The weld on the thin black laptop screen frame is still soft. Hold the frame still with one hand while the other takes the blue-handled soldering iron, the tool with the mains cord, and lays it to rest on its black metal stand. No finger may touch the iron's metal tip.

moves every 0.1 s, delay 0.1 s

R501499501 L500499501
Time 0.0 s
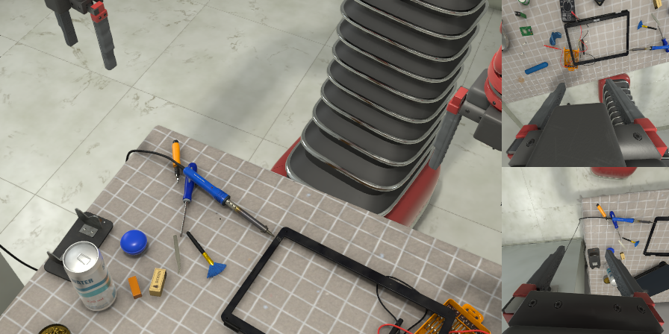C553 R434659422500600500579500439080e457589467 L563639345500600500421500561080e591577384

R501501502 L500501501
R501507502e499508498 L500507501e497507499
R500516502e499517498 L501516502e498517499
R500525501e499527498 L501525502e499527499
R500531501e500529497 L501531501e499530499
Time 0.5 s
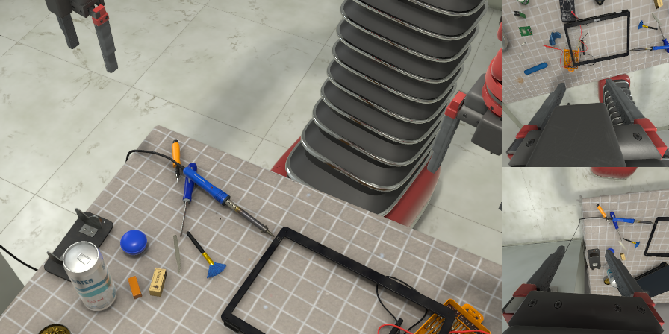C553 R434662423500600500579500439080e457591467 L563642345500600500421500561080e591579384

R501527501e500525498 L500527501e498525500
R501527502e500525498 L500527501e498525499
R500524501e500525498 L500524502e498525499
R500526501e499528498 L501526502e498528499
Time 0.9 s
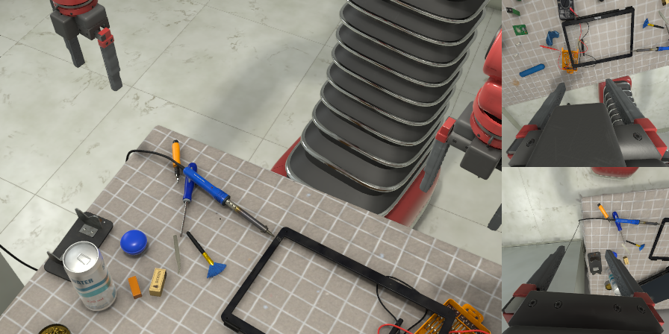C553 R434672423500600500579500438080e457600467 L563652345500600500421500561080e591589384

R500526501e499528498 L501526501e498527499
R500524501e500527498 L500525501e498526499
R501519501e500523498 L500519502e497522498
R501510501 L500510502
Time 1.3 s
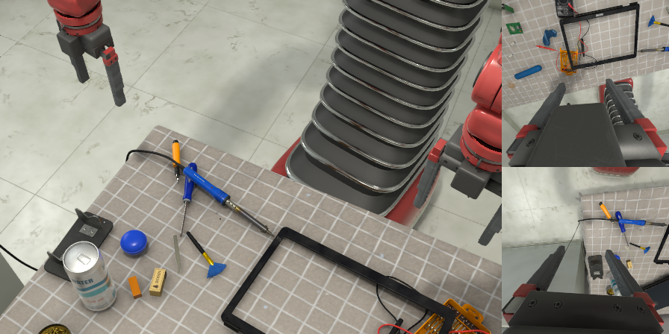C553 R434681423500600500579500439080e457610467 L563661345500600500421500561080e591598384

hold
hold
hold
hold
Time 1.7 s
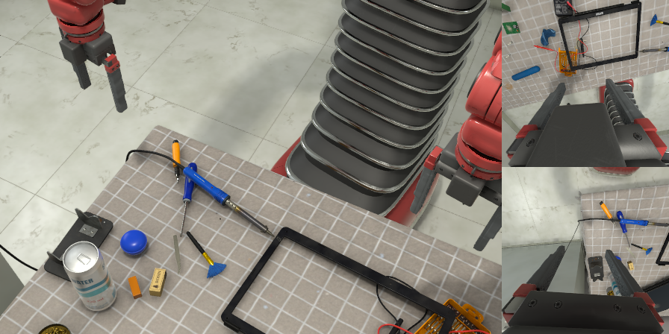C553 R434684422500600500579500439080e457613467 L563664345500600500421500561080e591602384

hold
hold
Re500506498 Le499499499
hold
Re501515496 Le498499498
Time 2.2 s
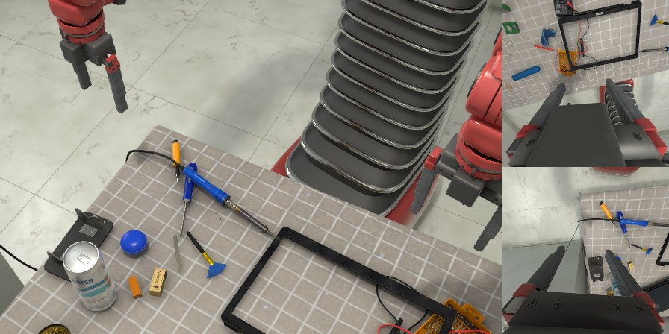C553 R434684422500600500579500439080e457614467 L563664345500600500421500561080e591602384

Re502516494
R501500500499501500460 L499501500499499500460
R503503501500503499500 L496505496498497501460
R507504499499505497500 L492510491496494502460e494514497
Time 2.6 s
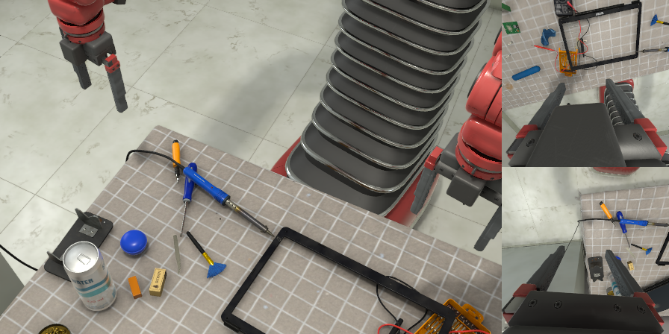C553 R434684423500600500579500438080e457619466 L563664345500600500421500561080e591602384

R512507498499509494500 L487517485494490503461
R516511496499512492500 L483524480492485504500
R519513495499515491500e493489501 L480528476491482504500e485524499
R520514495499517491500e492484503 L479529477491480503500e482529499
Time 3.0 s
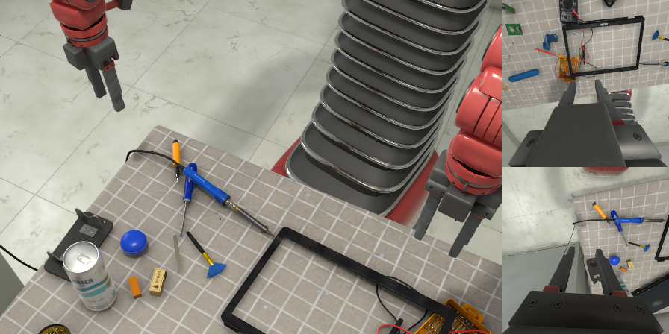C553 R437687421506600498573495432040e457622465 L559670340498600495415501553034e589607384

R520514497499519490500e492489505 L480529482492479502500
R521513496498520490500 L483528486493478501500
R522514495498518489500 L485527491493478500500
R521513494498518490500 L486526493493478500500
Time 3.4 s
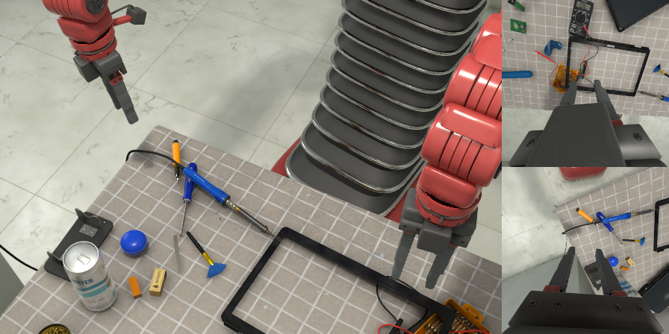C553 R444692419516599495556487418040e455620467 L552680333498599485405502530034e583615383

R521514493498518490500 L487525497493478500500
R520514494498518490500 L489524499494478500500
R520514494498518489500 L491523502494478500500
R521514494498518489500e505536506 L492522503493478500500
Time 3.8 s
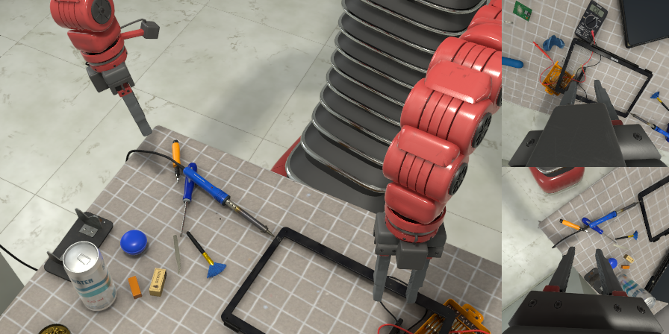C553 R451697417526596489535480408040e455626469 L547690331503598478400504504034e576619385

R521514494498518490500e507536507 L493523507493478499500e481527511
R520514494498517490500 L492520508493481499500
R516512496499514492500e503518506 L493516509494484500500e480545516
R513508496499512493500e504515505 L498512509495486499500e478545518
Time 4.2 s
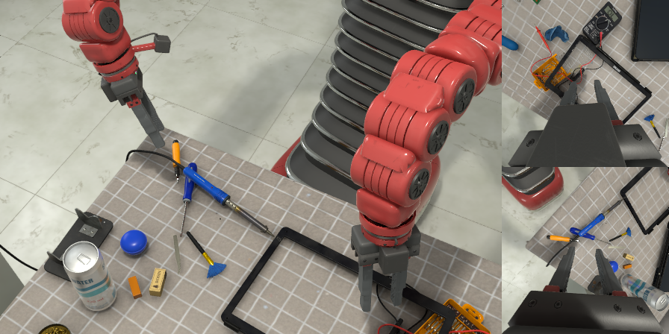C553 R458702414534592480512475404040e457637472 L544698332509596473402503478034e571626389

R512507496499510494500 L500512510496486499500e474547521
R514509496499512493500 L502515512496484499500e468546525
R516510495498514492500 L503517515494482498500e464542531
R517510495498514492500 L503517518494482498500e465537532
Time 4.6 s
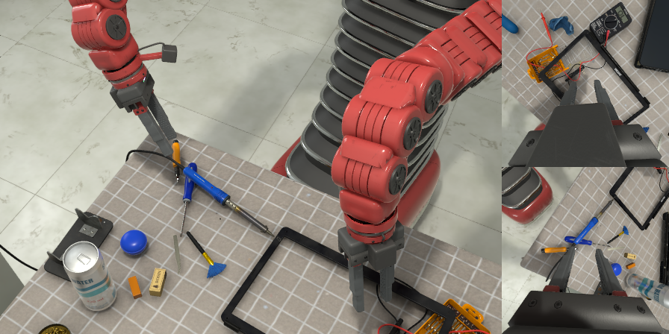C553 R462706412539589474496473404040e459642474 L543702335515594469407502462034e563640396

R515509496498513493500 L503514518494485498500e471528528
R512504493498510495500e515520499 L502510515495488498500e477521523
R511504494499509495500e525530491 L502509514495489498500e479518520
R514508495499511493500e537539485 L503511516493487498500e476522524
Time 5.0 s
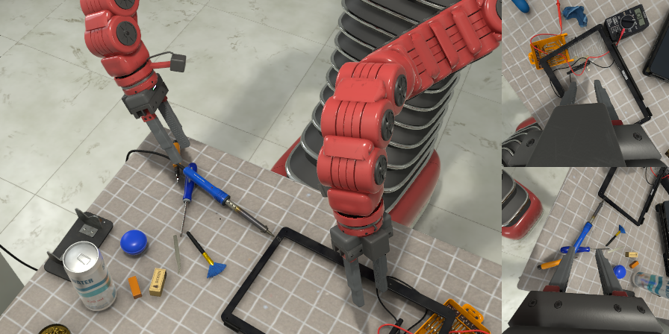C553 R467709410541585466479473406040e462647477 L544708341522592467416500445034e553651406

R515513496499515492500e542539485 L505514522492484498500e471527533
R518515495499517490500e544535486 L507516529490482498500e470532541
R520515494499518490500e542531487 L510514533489481497500e471534545
R520514494499517491500 L510513534488481497500
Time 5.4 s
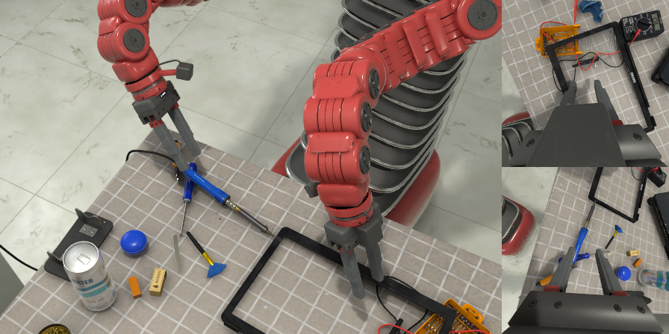C553 R471712408543580458462474411040e476660473 L545713347529589464427497432034e544659417

R518513495500515492500 L510512533489483497500
R513510496500512494500 L509508526490486498500
R508506497500509495500 L507506520493490498500
R505503498 L504503512496494499500
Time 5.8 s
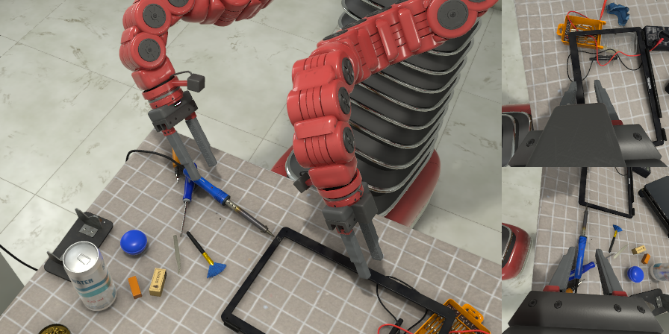C553 R477717406542575449444478420040e488667470 L549717358539583460442488419034e538668432

R503501500e502513499 Le499503502
Re500511499 L501499502
hold
hold
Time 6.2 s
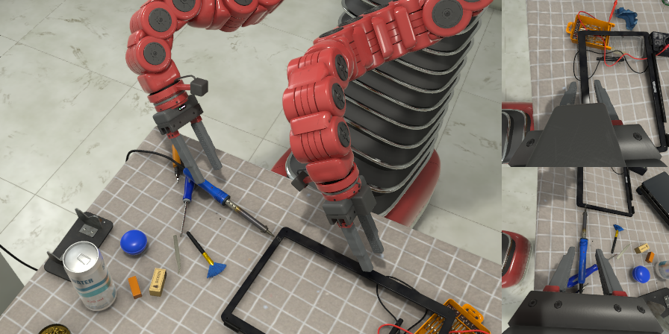C553 R479718405542574447440479423040e490671469 L550718361542581459447486417034e537670435

hold
L500499500
hold
R502497500
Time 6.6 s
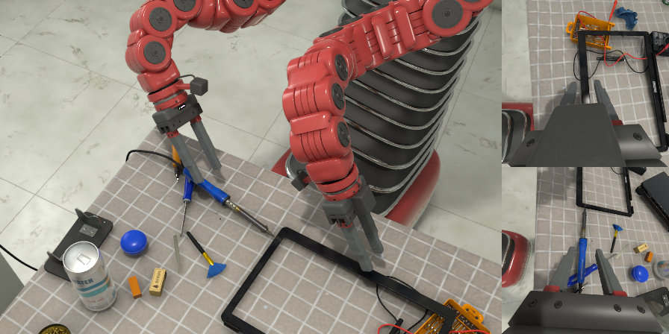C553 R479718405542574447440479423040e490671469 L550718361542581459447486417034e537670435

L501499501
hold
hold
R501499501
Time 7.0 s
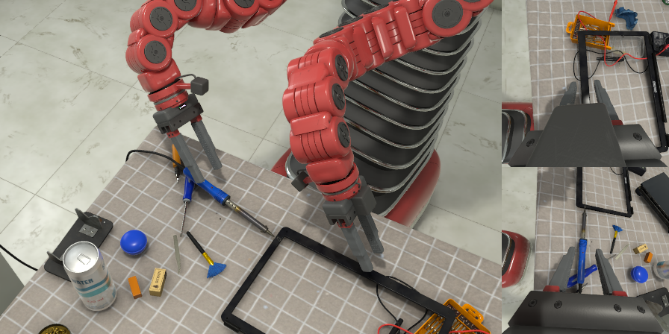C553 R479718405542574447440479423040e490671469 L550718361542581459447486417034e537670435

hold
L501500500
L502504499
L503511498
L505518496
L505523495
L505522495
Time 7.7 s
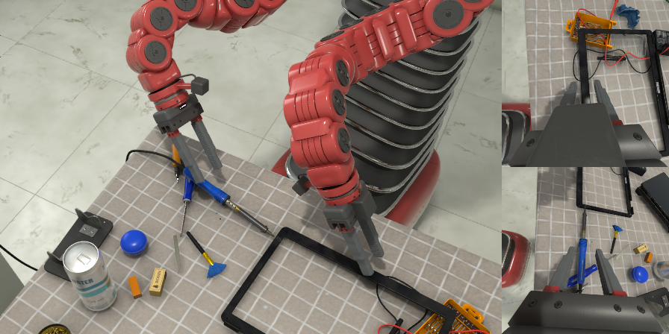C553 R479718405542574447440479423040e490671469 L551722360542581459447486417034e538672434

L504519497
L503514499
L502510500
hold
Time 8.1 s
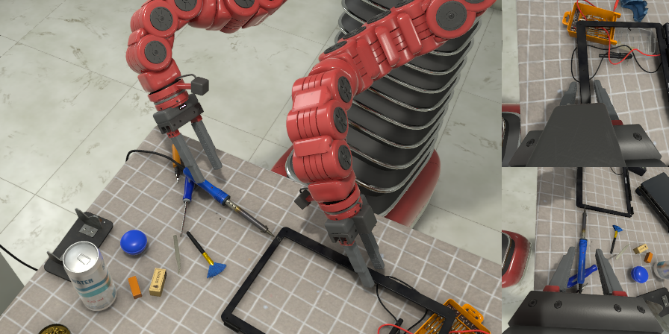C553 R479718405542574447440479423040e490671469 L552729359542581459447486417034e540676433

L501502501
L501500501500500500500
hold
hold
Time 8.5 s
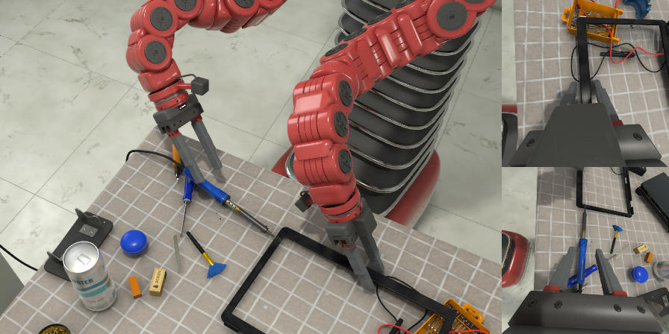C553 R479718405542574448440479423040e490671469 L552731359542581459447486417034e541677433

hold
hold
L500498501
hold
L501498501
L501498501
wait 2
R501500500 L501499501500500500497
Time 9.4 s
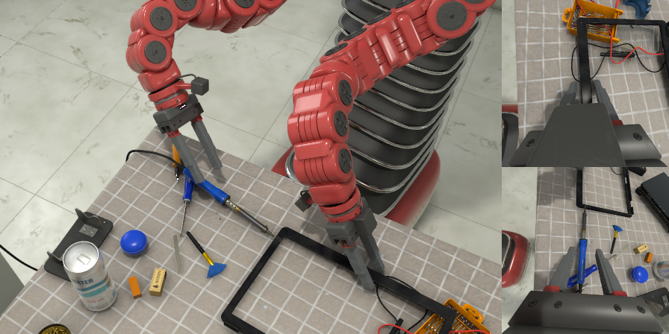C553 R479718405542574447440479423040e490671469 L552730359542581459447486417034e541677433

R502504499
R503510497 L501499501500500500497
R504517496
R504522495 L500499500500500500497
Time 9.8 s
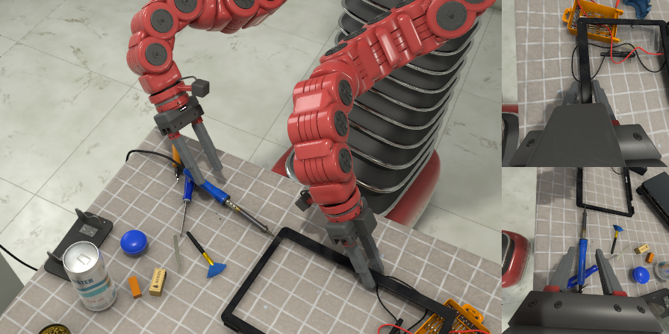C553 R479719405542574448440479423040e490671469 L552730359542581459447486417028e541677433

R503522496
R502519497 L500499500500500500497
R502514498
R502510499 L501499501500500500497
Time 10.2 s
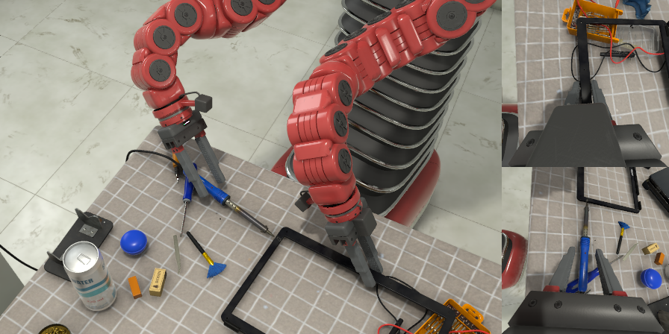C553 R480727403542574448440480423040e490675470 L552730359542581459447486417022e541677433

R501505500
L501499501500500500497
hold
hold
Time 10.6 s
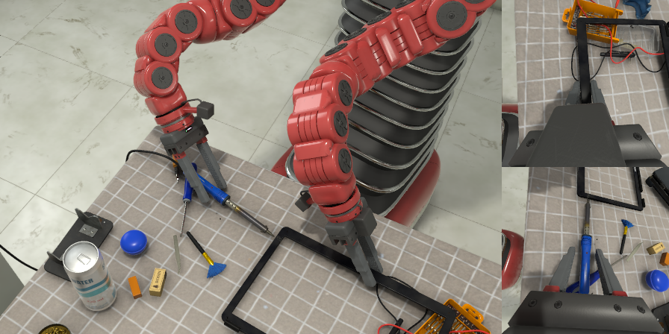C553 R481730402542574448440479423040e490677470 L552730359542581459447486417020e541677433

hold
hold
R500499501
hold
hold
R500499501499500500493
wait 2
R500499501500500500493
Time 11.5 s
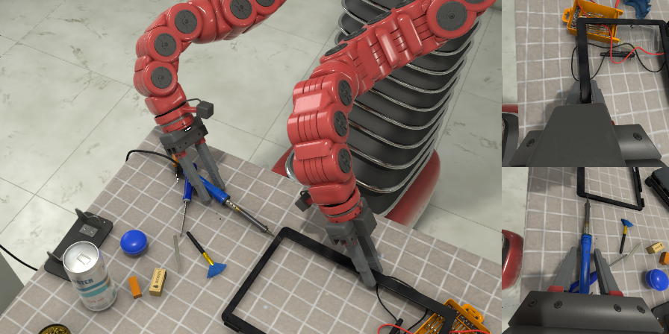C553 R480730403542574447440479423033e490677471 L552730359542581459446486417020e541677433

hold
R500499500500500500493
R501498500
R501498500500500500493
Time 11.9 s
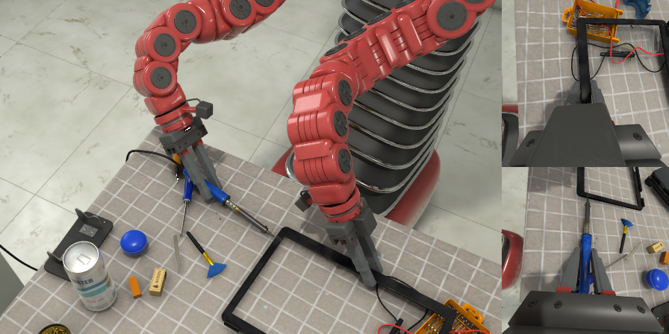C553 R480730403542574447440479423020e489677471 L552730359542581459446486417020e541677433

hold
R501499501500500500493
R501499501500500500504
hold
hold
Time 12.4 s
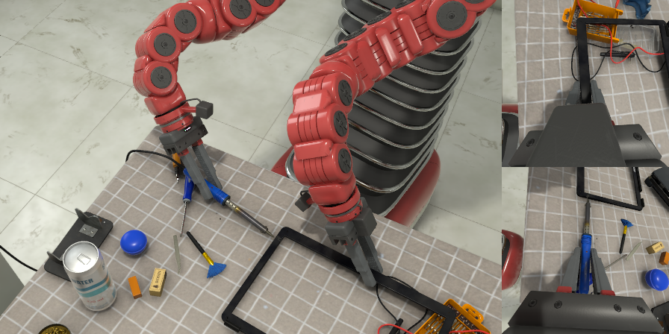C553 R480730403542574447440479423019e489677471 L552730359542581459446486417020e541677433

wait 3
R500491501
R498481502
R496467503500501500500
R492459505500503500500
R483459506501508499500
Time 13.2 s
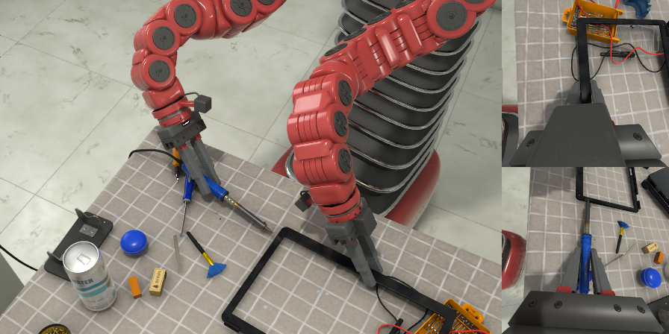C553 R480727403542574447440479423019e490675470 L552730359542581459447486417020e541677433

R472464509502513499500e491488502 Le500500497
R463477511502518498500e487497506
R458487512502521498500e489502509
R458495512502522497500
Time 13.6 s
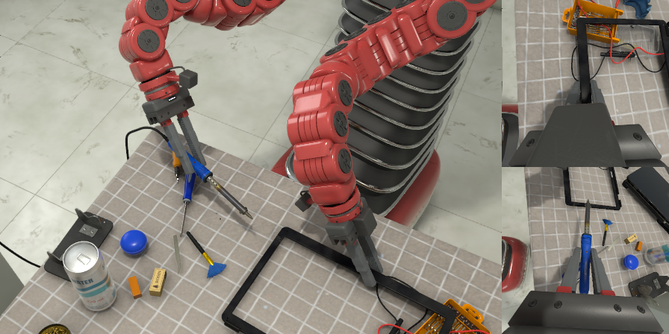C553 R471713406535574443430481432019e488670470 L552730359542581460447486417020e541677433

R456496512502523497500
R456497513502523498500
R456497513502523498500
R456497512502524498500
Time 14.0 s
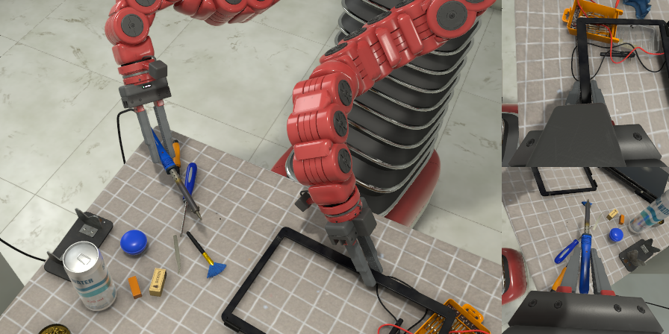C553 R456712410522574437413485452019e485670473 L552730359542581459447486417020e541677433

R457497510502524498500
R458497505502523498500
R460498499502523498500
R462498489501523499500
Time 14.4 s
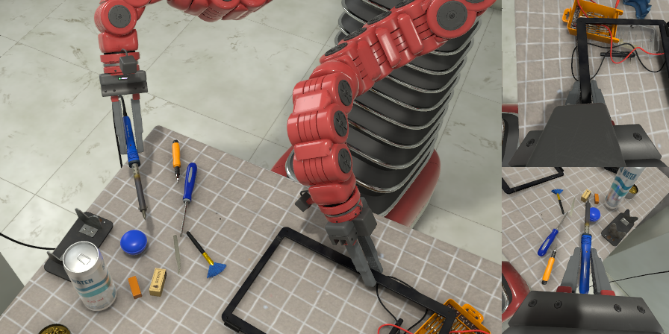C553 R441711413506576435403489478019e482670475 L552730359542581459447486417020e541677433

R466499480501523499500
R470500467500523500500
R473500456500523500500
R479501445500522501500
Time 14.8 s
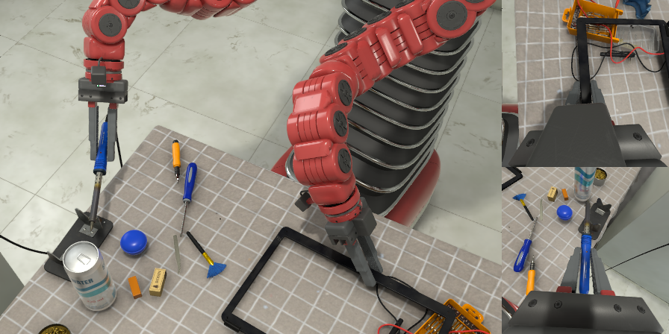C553 R428712407491577437400492504019e477668474 L552730359542581459446486417020e541677433

R484501439500520501500
R489502439499518501500
R491502445499515501500
R494500457498512501500e487475465
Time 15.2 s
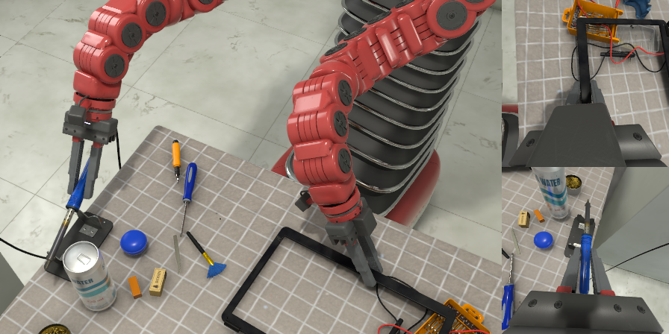C553 R422713390478578442404492525019e470661466 L552730359542581459446486417020e541677433

R495497470498508501500e495483471
R498496484499505500500e501492481
Re501497489
hold
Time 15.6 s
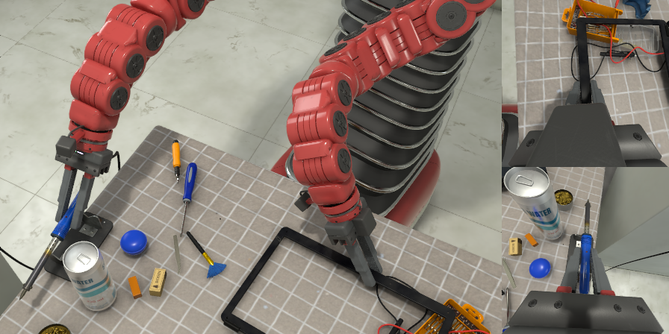C553 R419714375469577444408492539019e466655456 L552730359542581459446486417020e541677433

hold
hold
hold
hold
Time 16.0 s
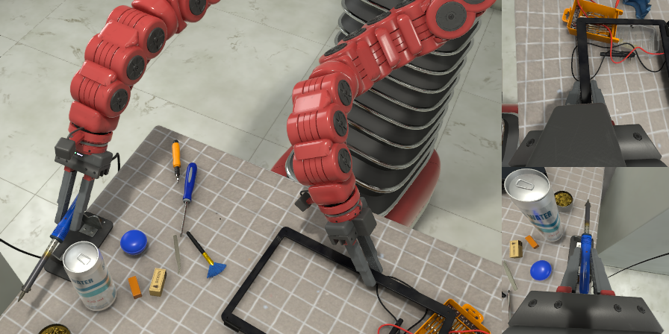C553 R419714375469577445409492540019e467655455 L552730359542581459446486417020e541677433

hold
hold
hold
hold
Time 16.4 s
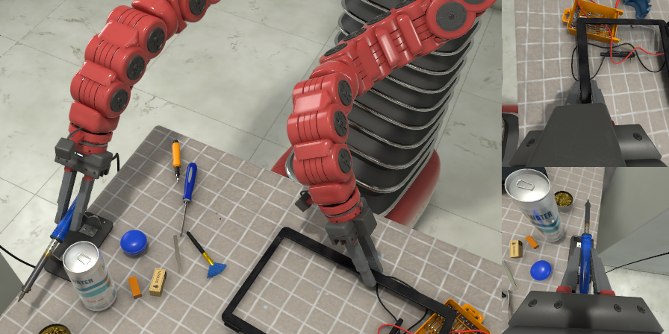C553 R419714375469577445409492539019e467655455 L552730359542581459446486417020e541677433

hold
hold
hold
hold
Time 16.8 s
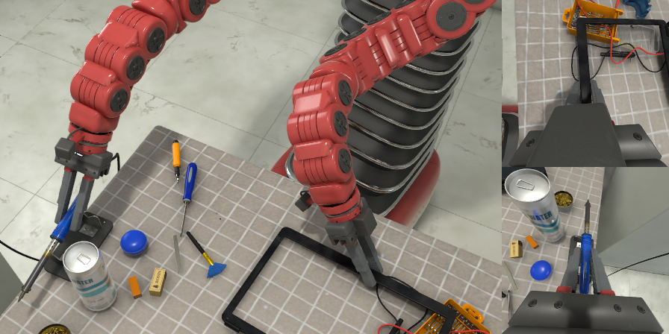C553 R419714375469577445409492539019e467655455 L552730359542581459447486417020e541677433

R502506501
R502514501499501501500e503512496
R503522501e506518496
R502524500e507520494
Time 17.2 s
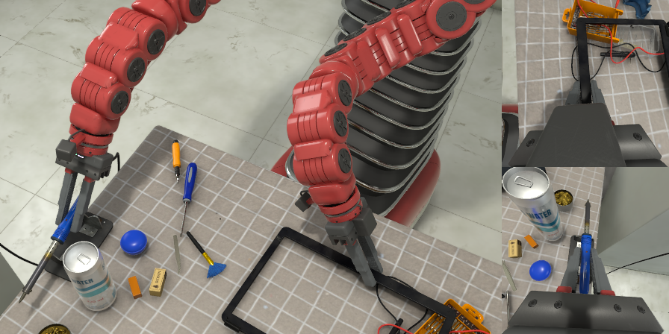C553 R419716375469577445409492540019e467656455 L552730359542581459446486417020e541677433

R501520500e502511494
R501514500
R501507501
hold
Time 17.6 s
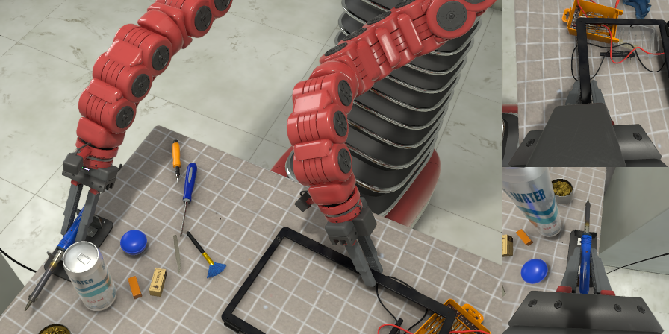C553 R419724375468577444409491540019e469662454 L552730359542581459446486417020e541677433

R502501502
hold
hold
R501500501
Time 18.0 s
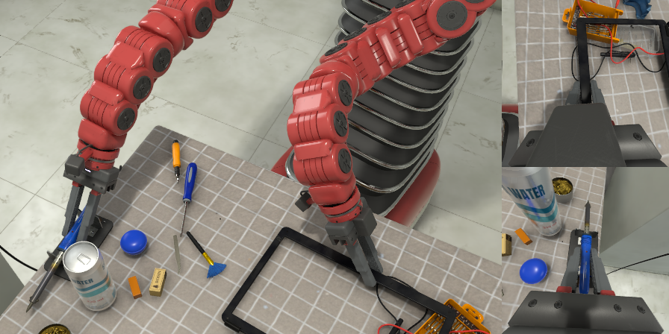C553 R419724375468576444409491540019e469663454 L552730359542581460447486417020e541677433

hold
hold
hold
hold
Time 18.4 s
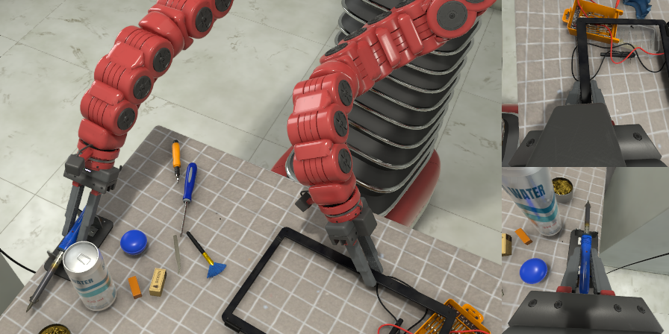C553 R419724375468576444409491540019e469663454 L552730359542581460447486417020e541677433

hold
R501500501501500500525
hold
hold
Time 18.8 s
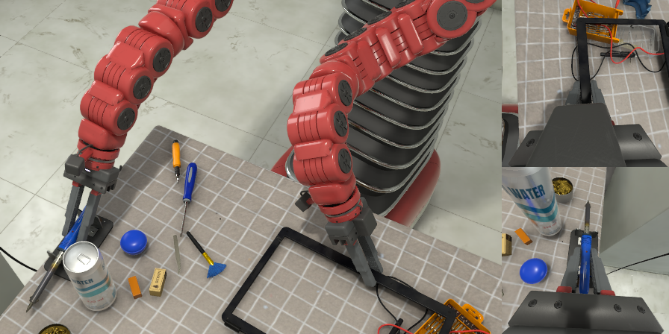C553 R419724375468576444409491540019e469662454 L552730359542581460447486417020e541677433

R501499501500500500500
hold
hold
hold
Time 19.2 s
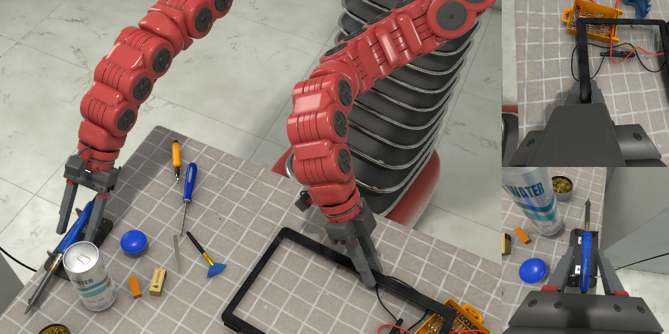C553 R419725375468577445409491540044e469662454 L552730359542581459446486417020e541677433

R501494501 L501499501500500500524
R502488501
R502480502
R502473503 L500497500
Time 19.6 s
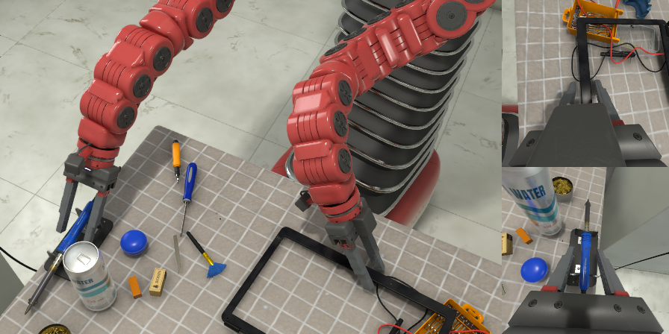C553 R420723375468577445409491540044e470663454 L552730359543581460446486417042e541677433

R503469507 L500493501
R504464510 L499487502
R508465517 L498478504
R510465521 L496469505
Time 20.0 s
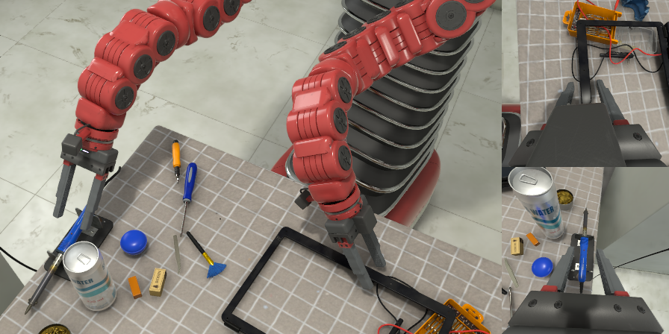C553 R421713378468577445409491540044e473664455 L552728359542581460446486417044e540676433

R509468522 L492461508
R508473520 L489456510
R506480514 L489458511
R504485509 L490462510
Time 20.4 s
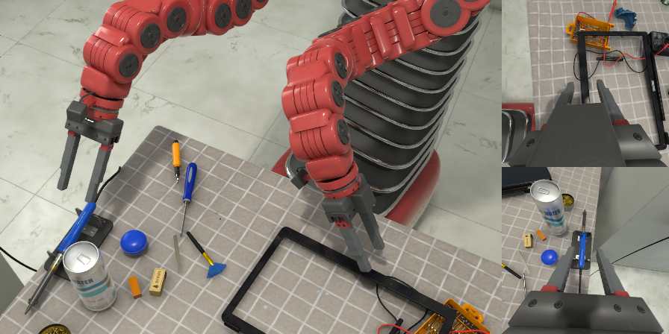C553 R424702385468577444409491540044e478665458 L549715362542581459446486417044e536670435

R503492505 L493471507
Re499498500 L495480506e494486502
Le497490501
hold
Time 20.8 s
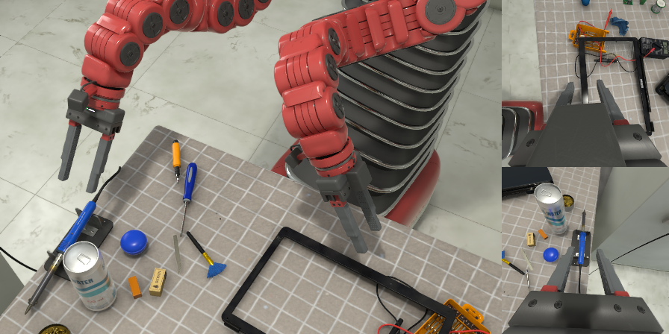C553 R424700386468577445409491540044e479664458 L546706364542581459446486417044e533664437

hold
hold
hold
hold
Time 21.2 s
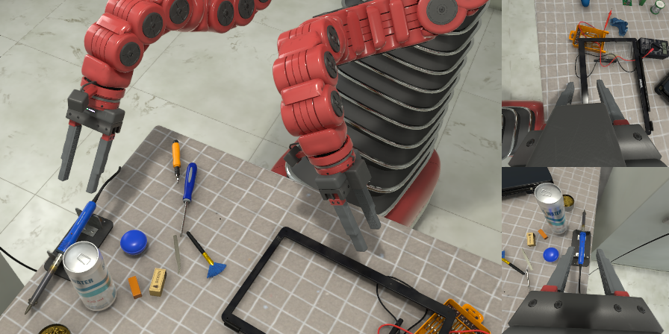C553 R424700386468577445409491540044e479664458 L546706364542581459446486417044e533663437

hold
hold
hold
hold
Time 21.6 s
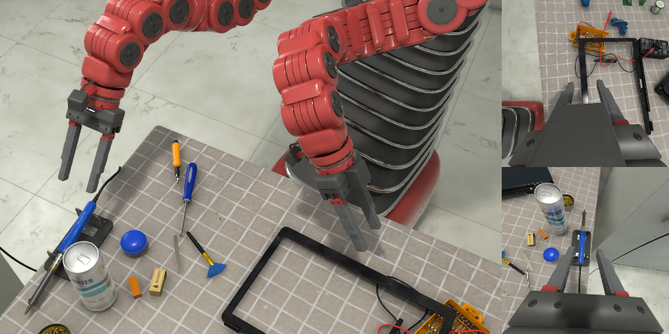C553 R424700386468577445409491540044e479664458 L546706364542581459446486417044e533663437

hold
hold
hold
hold
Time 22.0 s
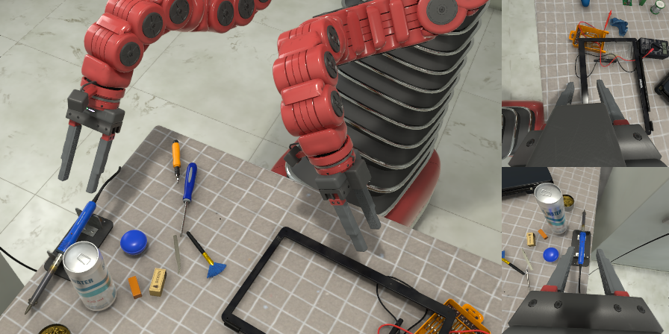C553 R424700386468577445409491540044e479664458 L546706364542581459446486417044e533663437

done
